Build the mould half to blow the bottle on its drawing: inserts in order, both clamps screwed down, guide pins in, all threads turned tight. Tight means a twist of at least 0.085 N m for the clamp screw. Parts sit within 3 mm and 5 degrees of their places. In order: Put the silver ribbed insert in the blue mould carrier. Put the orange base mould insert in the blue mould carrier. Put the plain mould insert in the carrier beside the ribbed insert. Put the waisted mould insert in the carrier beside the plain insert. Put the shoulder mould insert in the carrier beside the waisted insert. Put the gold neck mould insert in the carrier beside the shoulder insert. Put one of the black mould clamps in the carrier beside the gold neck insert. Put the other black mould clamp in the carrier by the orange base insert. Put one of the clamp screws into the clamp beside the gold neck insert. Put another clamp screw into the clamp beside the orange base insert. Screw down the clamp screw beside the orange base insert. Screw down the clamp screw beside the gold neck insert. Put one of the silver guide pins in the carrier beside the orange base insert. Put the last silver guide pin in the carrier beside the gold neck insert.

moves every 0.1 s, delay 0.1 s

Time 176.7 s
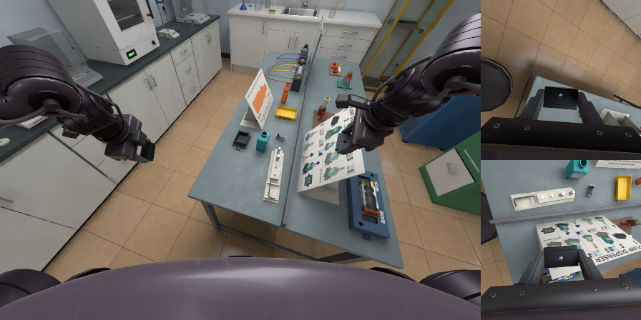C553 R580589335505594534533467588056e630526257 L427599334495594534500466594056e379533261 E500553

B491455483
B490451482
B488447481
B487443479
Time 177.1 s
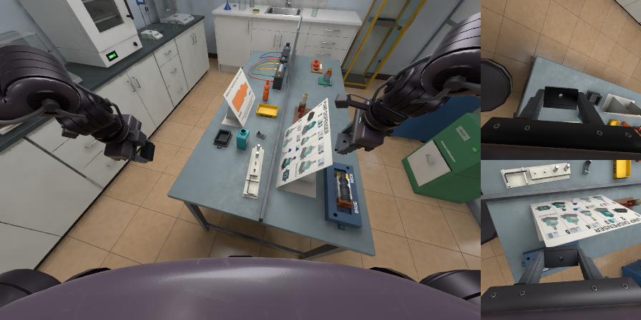C553 R579588335505594534533467588056e631526257 L426599334495594534500466594056e380533261 E500553

B487440478
B487439477
B487438477
B486437477
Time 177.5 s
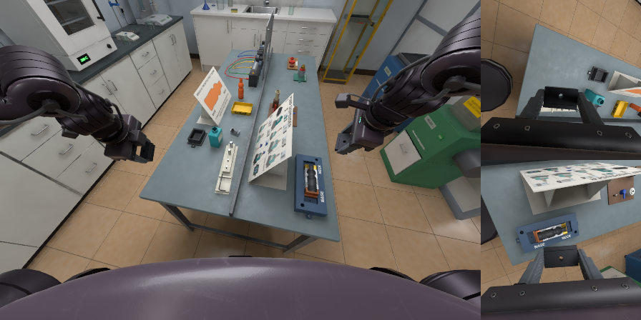C553 R579589335505594534533467588056e630526257 L426598334495594534500466594056e380533261 E500553

B486437477
B486438477
B487440478
B487441479
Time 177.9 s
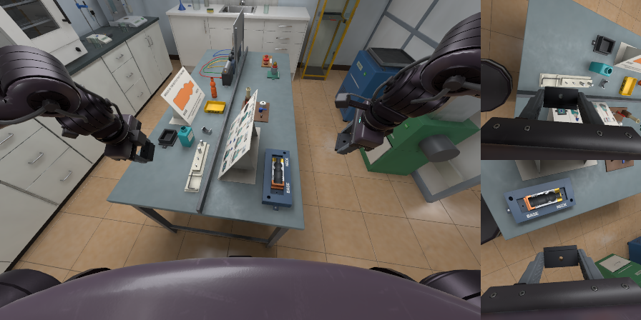C553 R579589335505594534533467588056e630526257 L426598334495594534500466594056e380533261 E500553

B488444479
B489448481
B490452482
B491456484
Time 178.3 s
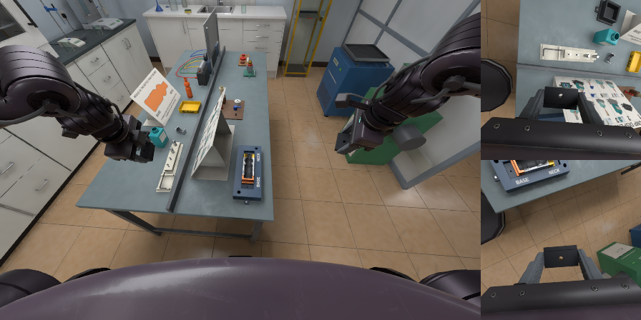C553 R579589335505594534533467588056e628526258 L426598334495594534500466594056e378533261 E500553

B492462486
B493467488
B494473490
B496479493
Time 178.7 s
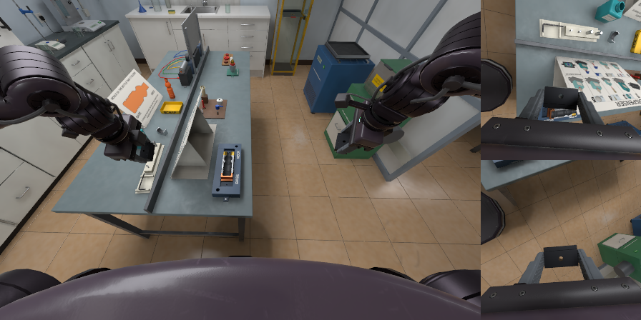C553 R579589335505594534533467588056e627526258 L426598334495594534500466594056e377533261 E500553

B497486495
B499492497
B500497500
B500497506
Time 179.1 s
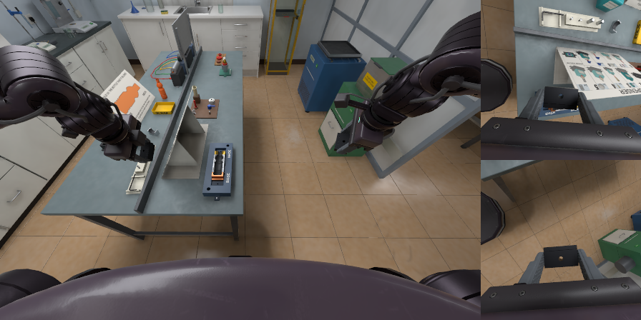C553 R579589335505594534533467588056e625526260 L426598334495594534500466594056e375533261 E500553

B500493512
B500488519
B500483526
B501479532
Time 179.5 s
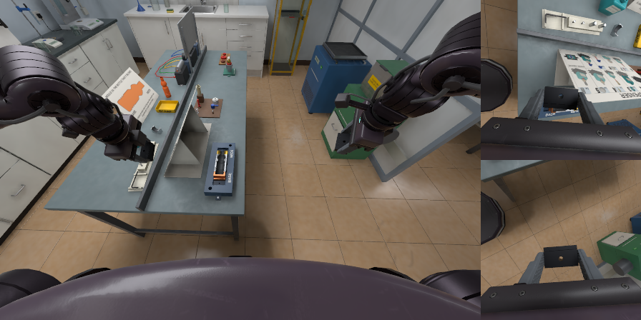C553 R579588335505594534533467588056e628526260 L426599334495594534500466594056e378533259 E500553

B501475538
B501472544
B501468550
B502465555
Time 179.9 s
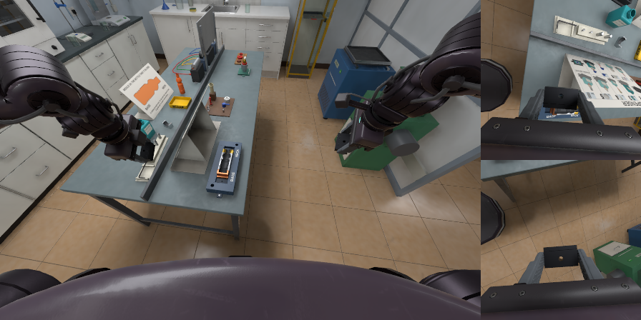C553 R579589335505594534533467588056e628526262 L426599334495594534500466594056e377533258 E500553

B502462560
B502459564
B503457568
B503455571
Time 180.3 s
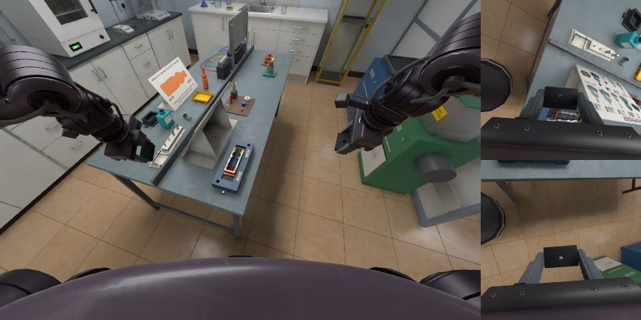C553 R579588335505594534533467588056e628526263 L426599334495594534500466594056e378533258 E500553

B503452575
B504450577
B504449579
B504449580
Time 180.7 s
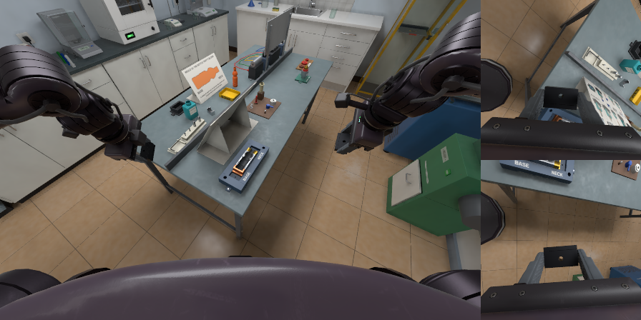C553 R579588335505594534533467588056e628526263 L426599334495594534500466594056e378533257 E500553

B504448581
B504448582
B504448582
B504449581
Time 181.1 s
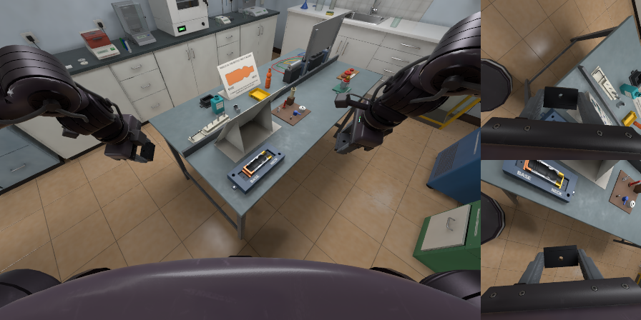C553 R579589335505594534533467588056e628526263 L426598334495594534500466594056e378533257 E500553

B504449580
B504450578
B503452575
B503455572
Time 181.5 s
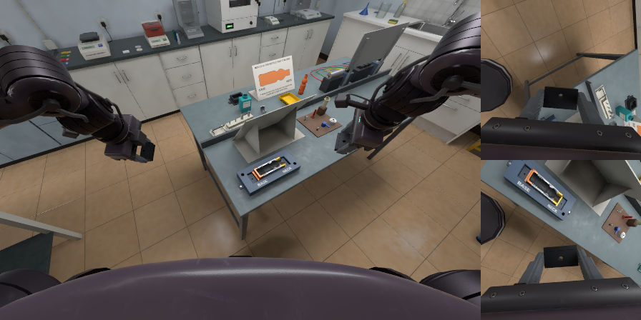C553 R579589335505594534533467588056e628526263 L426598334495594534500466594056e378533257 E500553

B503457568
B502458565
B502461560
B502464556
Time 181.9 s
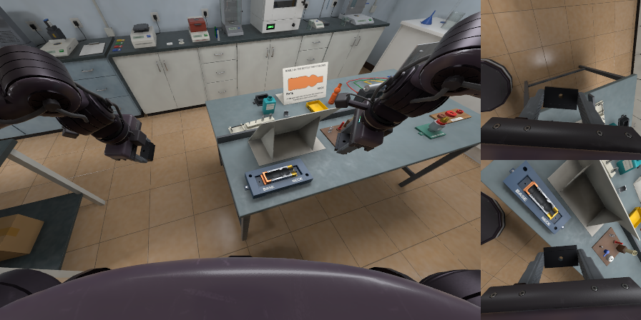C553 R579589335505594534533467588056e627526262 L426599334495594534500466594056e377533258 E500553

B502468551
B501472545
B501475540
B500478534
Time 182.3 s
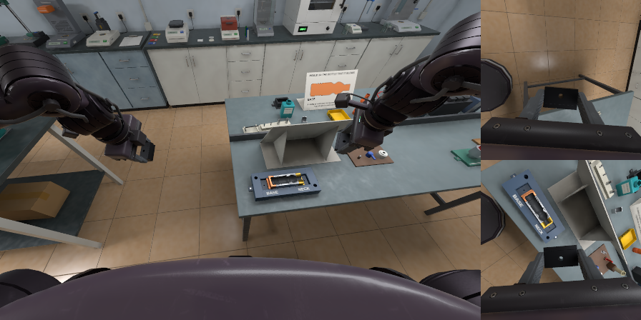C553 R579589335505594534533467588056e627526261 L426598334495594534500466594056e376533259 E500553

B500483527
B500487520
R499498498 B500491514
B500495508
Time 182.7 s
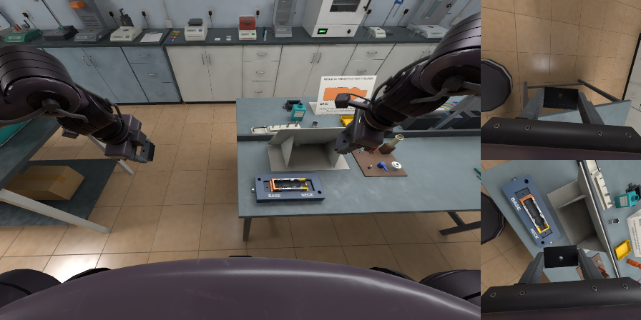C553 R579589335505594534533467588056e626526260 L426598334495594534500466594056e376533260 E500553

B501497502
B502493499
B503485499
B504477500
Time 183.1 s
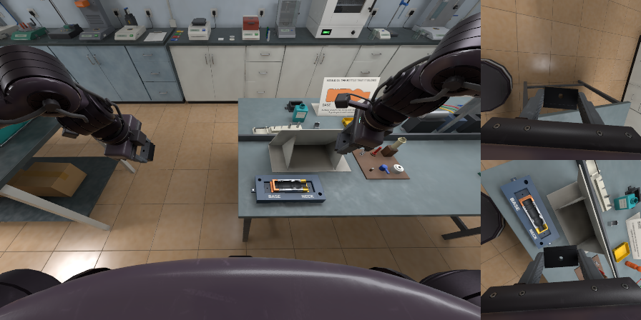C553 R579588335505594534533466588056e629526259 L426599334495594534500466594056e379533261 E500553

B506469500
B507462500
B508456499
B509450499
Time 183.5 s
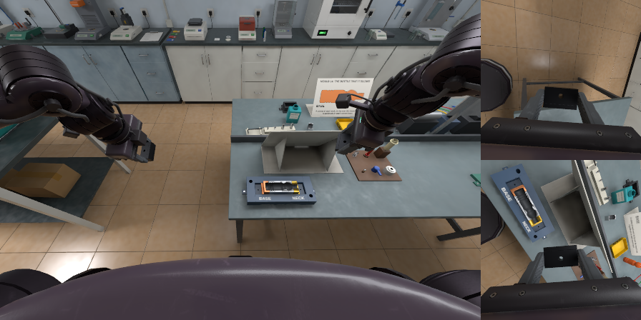C553 R580589335505594534533467588056e630526259 L427599334495594534500466594056e380533262 E500553

B510446500
B511443500
B512441500
B512439500
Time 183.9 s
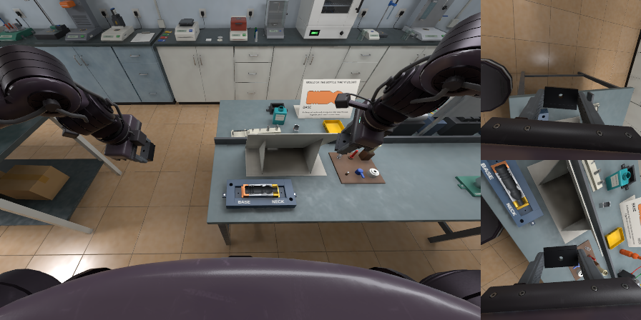C553 R579589335505594534533467588056e630526260 L426599334495594534500466594056e380533261 E500553

B512438499
B511439499
B511441500
B511444500
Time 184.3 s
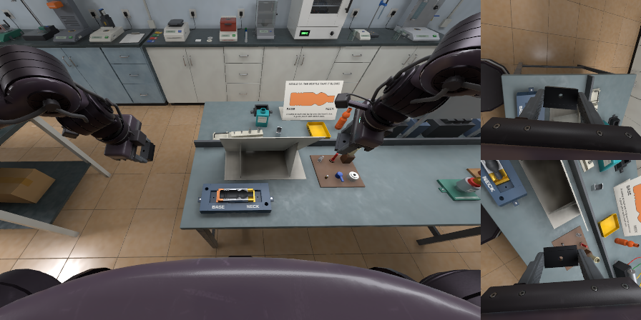C553 R579589335505594534533467588056e629526259 L426598334495594534500466594056e379533261 E500553

B510447500
B509452500
B508457499
B507463499
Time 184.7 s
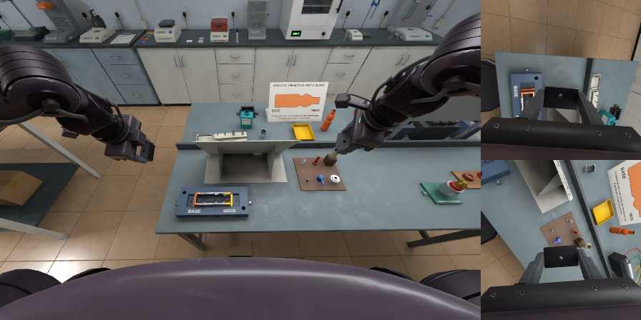C553 R579589335505594534533467588056e628526259 L426598334495594534500466594056e378533261 E500553

B506470500
B504478500
B503485500
B501493500
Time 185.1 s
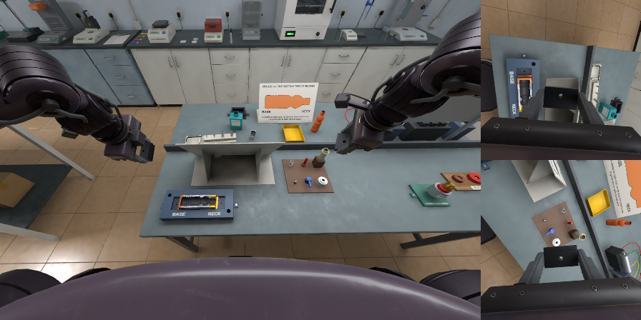C553 R578589335504594534533467588056e626526259 L425598334495594534500466594056e375533260 E500553

hold
hold
hold
hold
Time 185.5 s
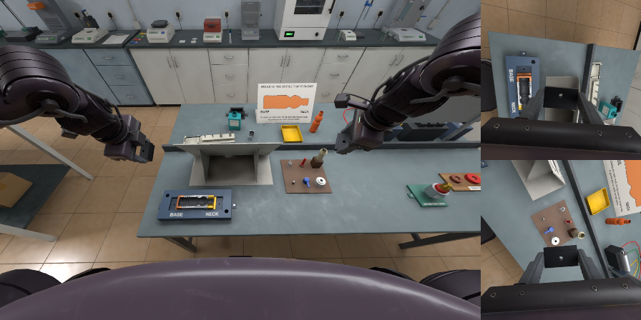C553 R579588335505594534533467588056e627526259 L426599334495594534500466594056e376533261 E500553

hold
R496501498500499501500
R488503496499498501500
R476507494498497502500
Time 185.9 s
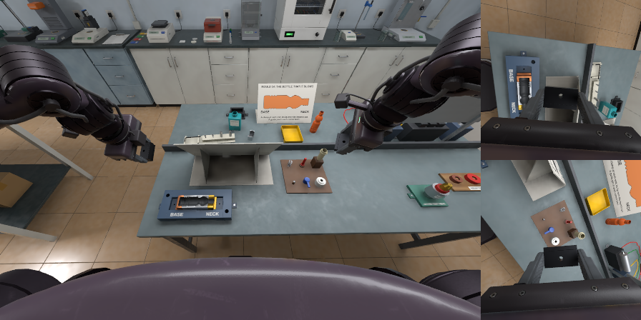C553 R577589335504594533533467589056e626526260 L426598334495594534500466594056e376533261 E500553

R465511493497496503500
R455517492496495504500
R449521492495494505500e481488530
R448524491495493505500e478490532
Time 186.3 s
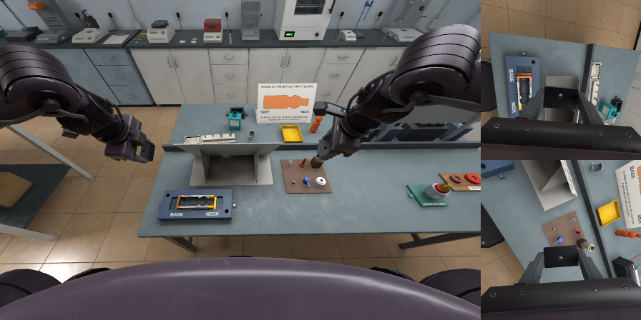C553 R561596332497596528528474592056e620521270 L426598334495594534500466594056e376533261 E500553

R450525490495493505500e478495532
R453525491496494506500e477500531
R455526492496495506500e476503531
R455527492497494506500e475508531
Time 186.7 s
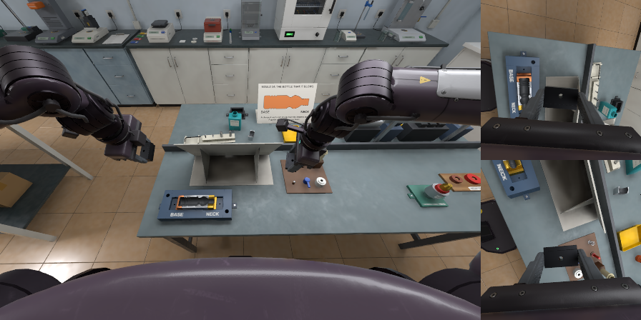C553 R539609329487597520520483596056e610521284 L426599334495594534500466594056e376533260 E500553

R456528492497494505500e473511531
R456530492497495505500e471514531
R456531492497494506500e470519529
R457532492497494506500e470520526
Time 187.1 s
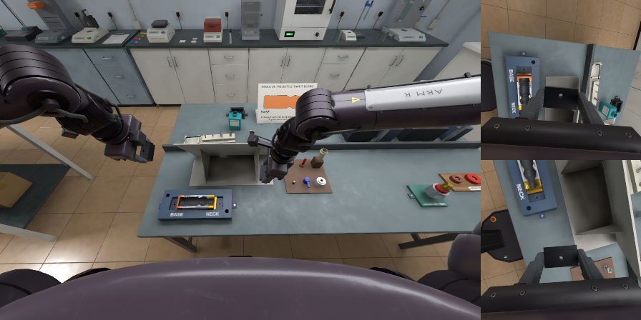C553 R518623326479597513513490599056e597527298 L426599334495594534500466594056e377533260 E500553

R457534493497495506500
R458535493497495506500
R460535493498495506500
R462535494498495505500
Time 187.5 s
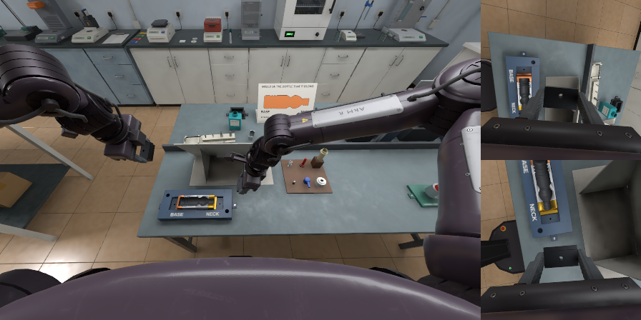C553 R499638323469595505505496600056e583538307 L426598334495594534500466594056e377533260 E500553

R464534494498495505500
R469529495499496505500
R476523496499497504500
R485514497
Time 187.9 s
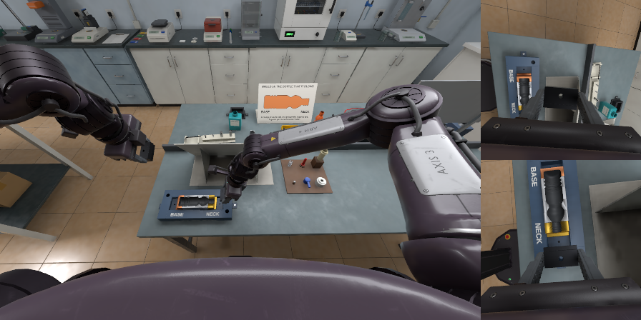C553 R483653320463593500498499600056e572550311 L426598334495594534500466594056e377533260 E500553

R493507498500499501500
R498502499
R501499499500500501500
hold
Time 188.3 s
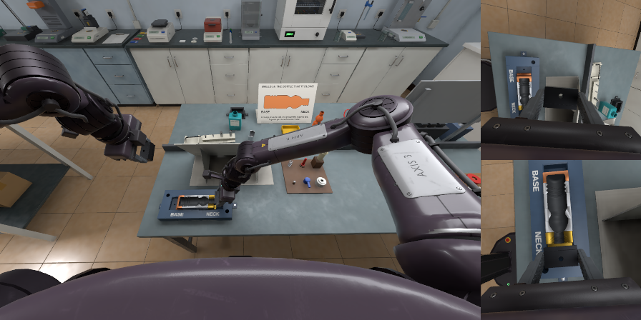C553 R480657320461592499497500600056e570552312 L427598334495594534500466594056e377533260 E500553

hold
hold
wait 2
R502499500
hold
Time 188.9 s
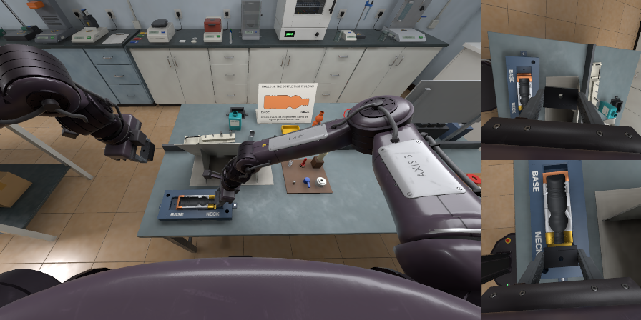C553 R480657320461592499497500600056e570552312 L426598334495594534500466594056e377533260 E500553

R502498499
hold
hold
R501505497
R500511496500501500500
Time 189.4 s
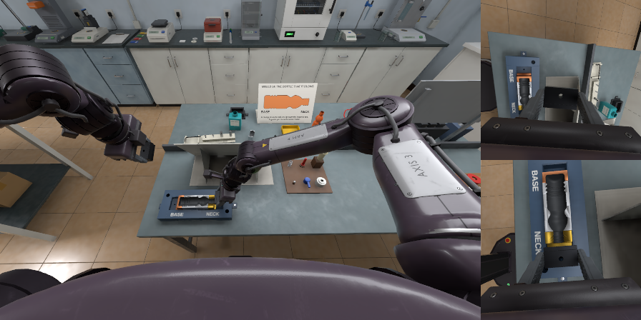C553 R480658320461592499497500600056e570553312 L426598334495594534500466594056e377533260 E500553

R500512496
R499510498
R497505499
R495500499
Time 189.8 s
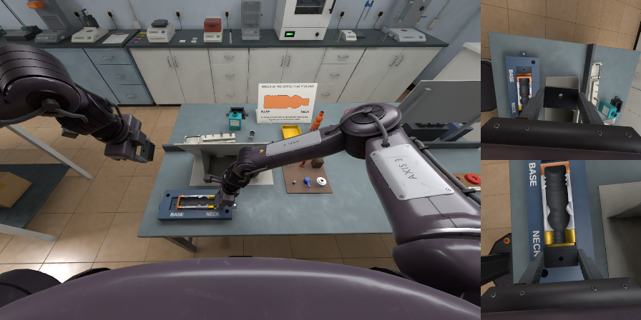C553 R479663319461592499498500600056e568556312 L426598334495594534500466594056e377533260 E500553

R496498498
R497498498
R498498498501500501500
hold
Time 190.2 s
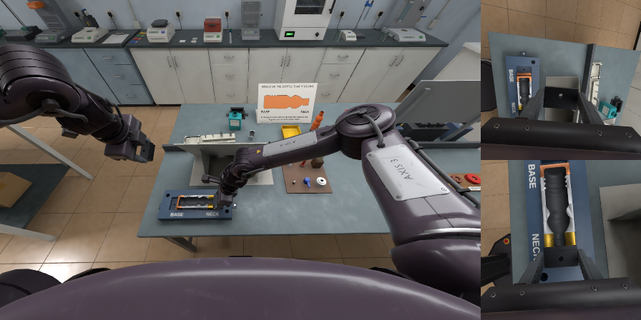C553 R477663319462592500498500600056e566557312 L426598334495594534500466594056e377533260 E500553

hold
R500498499
R501498499
R503499499
R504500499
R503502499
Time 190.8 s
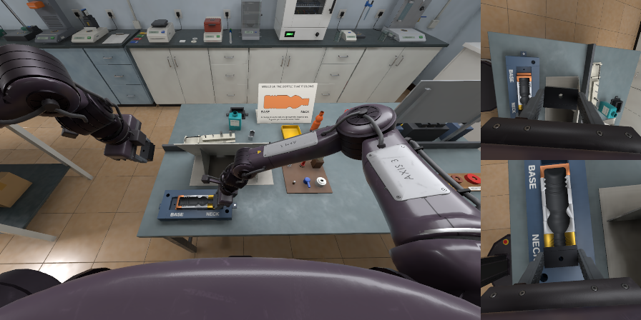C553 R478663319461592500498499600056e567557312 L426598334495594534500466594056e377533260 E500553

R502502499
R501501499
R501500499
R501500499
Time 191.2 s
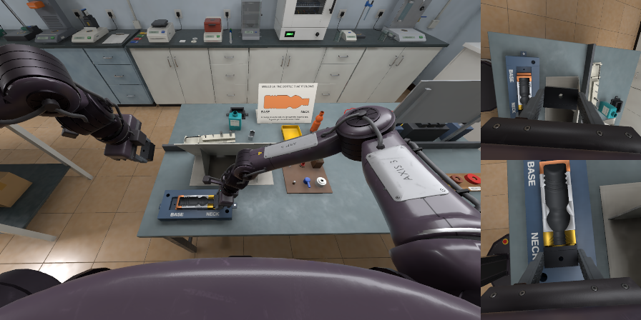C553 R478665319461592500498500600056e567558312 L426598334495594534500466594056e377533260 E500553

hold
hold
hold
R502500499
R502503499
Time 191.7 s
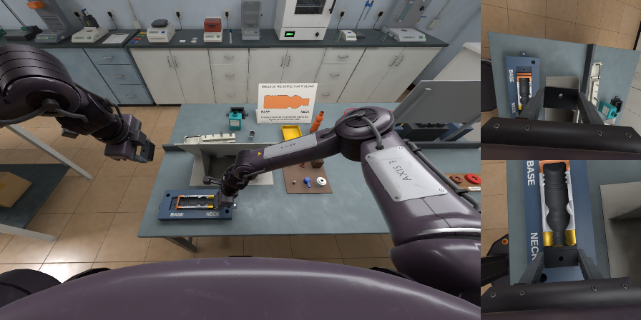C553 R478665319461592500498499600056e567558312 L426598334495594534500466594056e377533260 E500553

R502504499
R501503498
hold
hold
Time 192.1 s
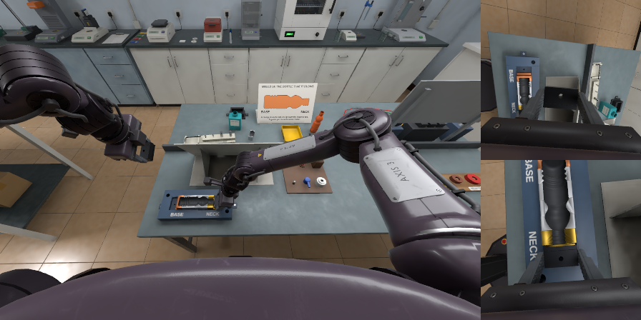C553 R478667319461592500498500600056e566559311 L426598334495594534500466594056e377533260 E500553

hold
R501500499500500500514
hold
hold
hold
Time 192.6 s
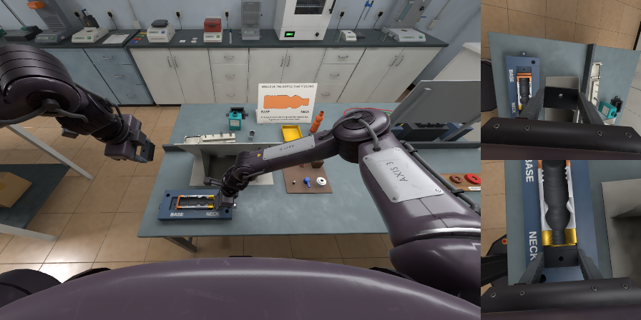C553 R478667319461592499498500600056e566560312 L426598334495594534500466594056e377533261 E500553

hold
hold
R501497499 L501500497
R501494499 L502505496499500501500
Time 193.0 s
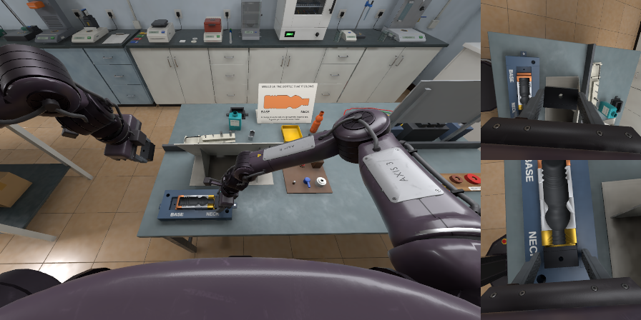C553 R478667319461592500498500600070e566559311 L426599334495594534500466594056e377533260 E500553

R503490499e500491501 L502515494497499503500
R505484499500501500500 L502527491495499505500
R513479501501502498500 L502538488493499506500
R523476501502503497500 L503546485491498507500
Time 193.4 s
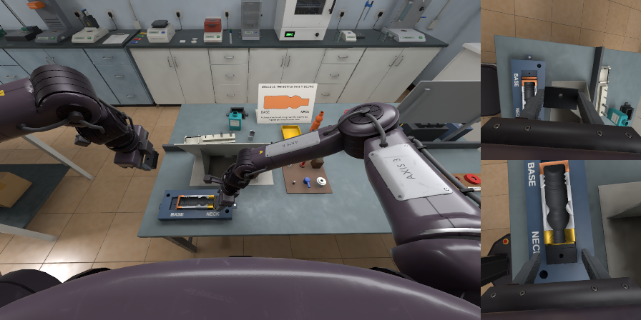C553 R481661320462593501499499600070e569554312 L427611331488596527501473596056e379533267 E500553

R535474503502504496500 L503551483491498508500e519501535
R546474504503506494500 L503553483491499509500e522505538
R553476504504507493500 L503553484491499508500e525512539
R555478504504507493500 L503553484491498508500e528517539
